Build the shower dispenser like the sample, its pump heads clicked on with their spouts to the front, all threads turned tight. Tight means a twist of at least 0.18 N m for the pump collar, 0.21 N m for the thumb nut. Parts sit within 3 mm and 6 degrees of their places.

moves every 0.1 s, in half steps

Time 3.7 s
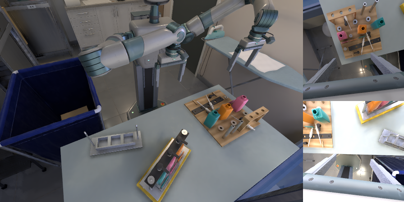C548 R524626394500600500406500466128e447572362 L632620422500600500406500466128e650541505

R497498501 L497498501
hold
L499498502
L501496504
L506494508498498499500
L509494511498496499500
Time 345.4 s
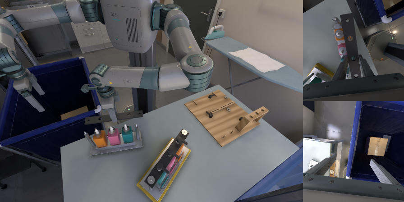C548 R350644373500600500454500589128e311567448 L453649351500600500483500599040e536568339

hold
hold
hold
hold
L494500479e490492499
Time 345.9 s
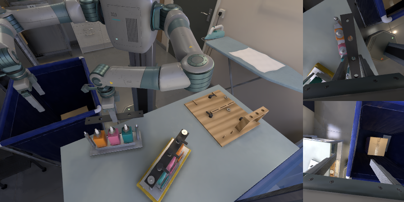C548 R350644373500600500454500589128e311567448 L453649350500600500483500599040e537568339

L485502455e482494498
L479506436
L476510431
L483516448
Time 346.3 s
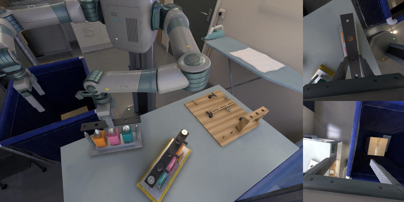C548 R350644373500600500454500589128e311567448 L450650342500600501483499599040e534567339

L491518470
L499522489
L503520499
L504522501
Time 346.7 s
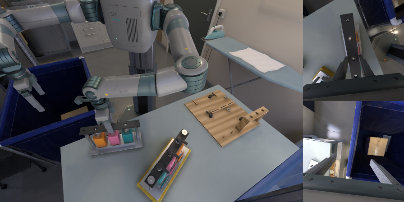C548 R350644373500600500454500589128e311567448 L449653338500600500483500599040e533569339

L502520501
hold
L501506503
hold
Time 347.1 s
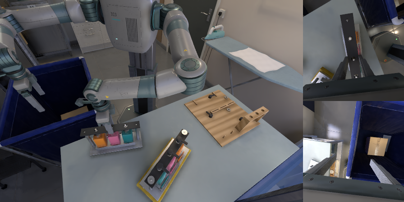C548 R350644373500600500454500589128e311567448 L449656338500600500483500599040e532571339

hold
hold
L502506501
L502514501
L502522501
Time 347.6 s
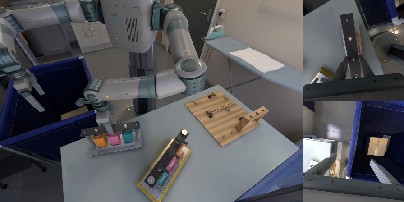C548 R350644373500600500454500589128e311567448 L449657338500600500483500599040e532572339

L504522501
hold
L503508503500500500512
hold
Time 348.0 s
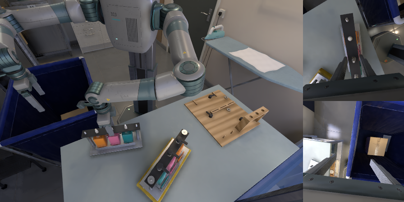C548 R350644373500600500454500589128e311567448 L449660338500600500483500599052e532573340

hold
hold
hold
L504472501500498500500
L510446501
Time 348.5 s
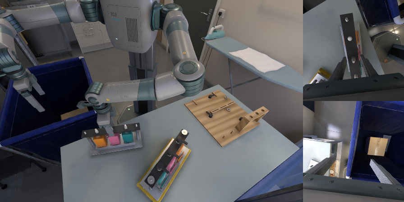C548 R350644373500600500454500589128e311567448 L449660338500600500483500599052e532573340

L540424499500490500500e542456499
L577422496500480500497e577448504
L616434494500470500500
L638448495502464501500
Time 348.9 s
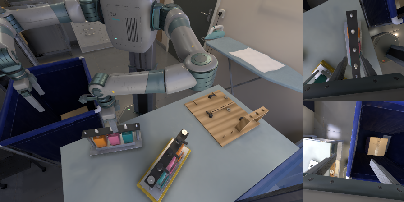C548 R350644373500600500454500589128e311567448 L458648337500600500474500597049e542566340

L649460496502462501500
L652464497500460500500
L652466499501460498500
L652466499501460498500e639478558
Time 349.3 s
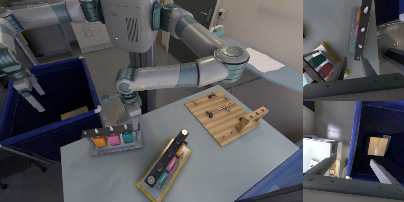C548 R350644373500600500454500589128e311567448 L481643336500600500455500589049e566563346

L651466501501460498500e634476565
L652468504500458500500
L653472508500458500500
L653478514501458498500
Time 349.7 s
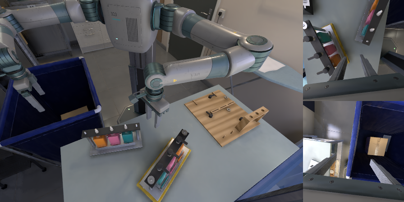C548 R350644373500600500454500589128e311567448 L505638336499600500436500577049e588560358

L653484521501458498500
L651490527501456498500
L652496531501456498500
L650502537500456500500
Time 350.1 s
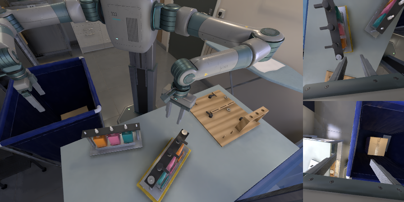C548 R350644373500600500454500589128e311567448 L526636339500600500421500562049e607560375

L646514542500458500500
L642530549500458500500
L636544553501458498500
L633554556501460498500
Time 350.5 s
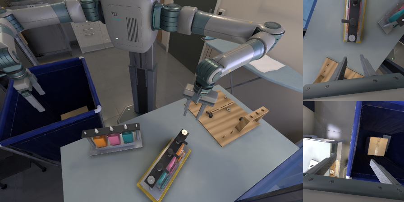C548 R350644373500600500454500589128e311567448 L552640346499600500408499539049e621561396

L628560559501460498500
L628564559501460498500
Re501500498 L627564561500460500500e536500615
L628564559500462500500e529498611
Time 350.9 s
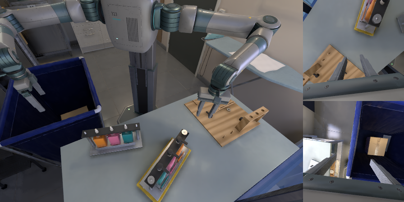C548 R350644373500600500454500589128e311567447 L573650355500600500402500518049e629561415

Re501500498 L627564561500462500500e524500607
L625564562501462498500e516496598
L624564566499460497500
L620564571499460497500
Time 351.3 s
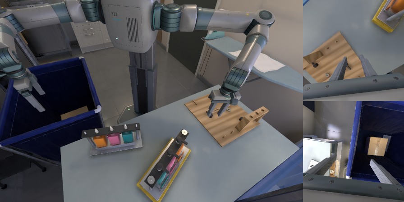C548 R350644373500600500454500589128e311567447 L590659363499600501400499500049e632561432

L617564579498462499500
L615562584500462500500e505494582
L612562587500462500500e502498577
L610562587501462498500e500498570
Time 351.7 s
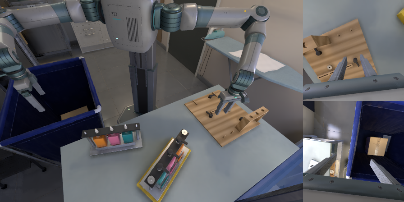C548 R350644373500600500454500589128e311567447 L611671376499600500403499476049e633559446

L610562589499462497500e498500558
L610562589501464498500e498502556
L610562589501464498500
L606558587500464500500
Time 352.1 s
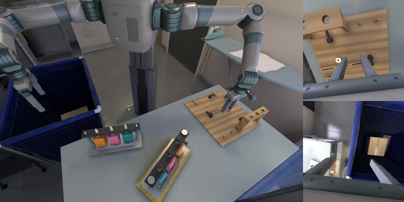C548 R350644373500600500454500589128e311567447 L629681390499600500410500457049e633559455

L591550576499468497500
L572540562499474497500
L544524538
hold
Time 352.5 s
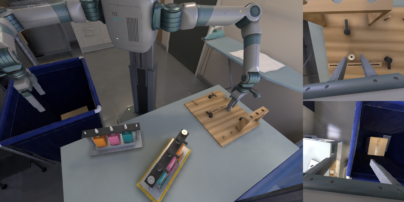C548 R350644373500600500454500589128e311567447 L641689400500600500418500443049e633561459

hold
hold
L501498503500500500500
hold
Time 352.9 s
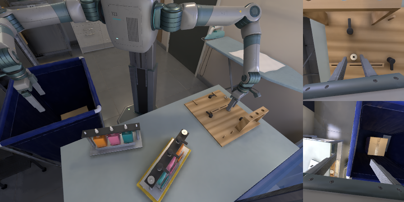C548 R350644372500600500454500589128e311567447 L642689401500600500418500442049e632561459

hold
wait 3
L497498503e499506502
L495498503e499506502
Re500504500
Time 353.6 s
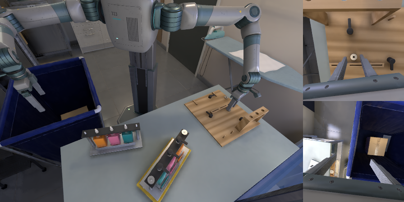C548 R350644372500600500454500589128e311567447 L642689401500600500418500443049e632561460

hold
hold
hold
hold
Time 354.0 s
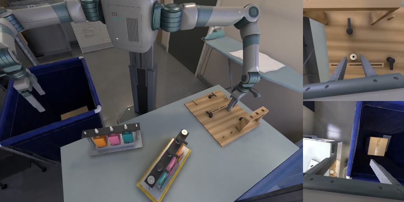C548 R350644372500600500454500589128e311567447 L642689401500600500418500443049e632562461

hold
L499512502
L499528502
L499538502
L499536502
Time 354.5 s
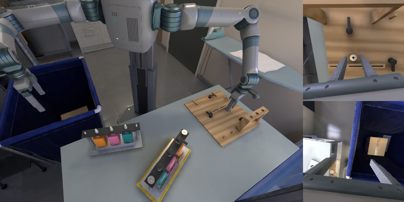C548 R350644373500600500454500589128e311567447 L642693401500600500418500443049e633564459

L501524503
hold
hold
L499498504500500500473
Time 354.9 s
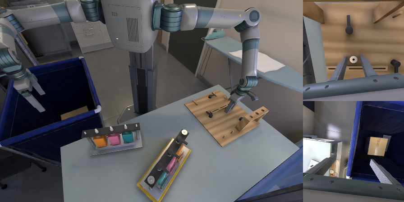C548 R350644372500600500454500589128e311567447 L642696401500600500418500443049e633565457

hold
L499498502
hold
hold
L499498502500500500495
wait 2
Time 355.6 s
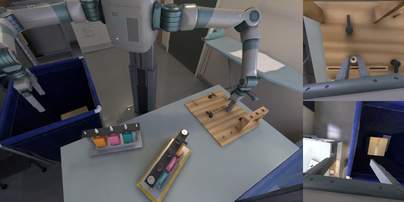C548 R350644373500600500454500589128e311567447 L642696401500600500418500443025e633565457

L496472501
L489446494
L466422476500496500500
L440414453
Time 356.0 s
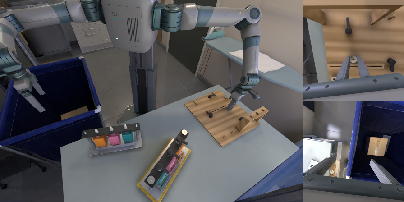C548 R350644372500600500454500589128e311567447 L641690400500600500418500442025e633562459

L417416433500494500500e501478484
L402426419500494500500e503488465
L396432413500492500500e502498454
L392436412500492500500e503504446
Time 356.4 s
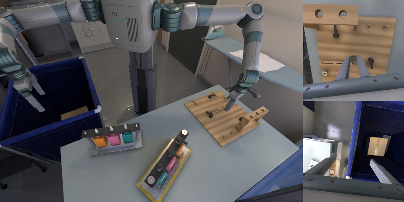C548 R350644372500600500454500589128e311567447 L627678388500600500421500439025e633559455

L391436414500492500500
L388436417499492502500
L386434423499492502500
L383434426499492502500
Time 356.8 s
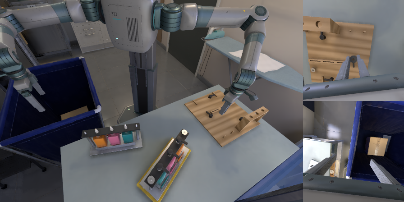C548 R350644372500600500454500589128e311567447 L609668374500600500423500436025e633560445

L380434431500492500500
L376434434500492500500
L376434436500492500500
L375434438
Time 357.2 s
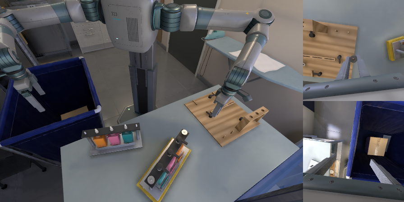C548 R350644372500600500454500589128e311567447 L593659364500600500426501433025e632560430

L374434442499492502500
L373434446499492502500
L373432450500492500500
L370432453500492500500
